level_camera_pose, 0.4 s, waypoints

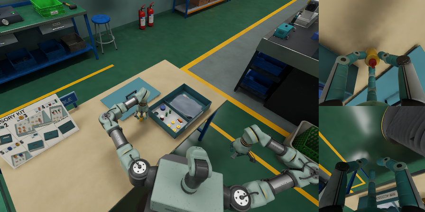R 501 913 408, 0 100 0, -97 0 24, 27, tips 0 -21 146, 19 11 147, -19 11 147. L -83 1019 736, -9 99 -5, -87 -10 -48, 31, tips 0 25 147, 20 -12 147, -20 -11 147. Base. Camera 1062, 4 77 64, 100 -5 0
R625728352500600500403500524027t500500500i500500500m500500500 L479755434491599495413490452031t500500500i500500500m500500500 B500500500

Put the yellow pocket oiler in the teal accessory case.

R625728352501600501403500524027 L479752434492600495413490453017t500494498i493504497m507505497
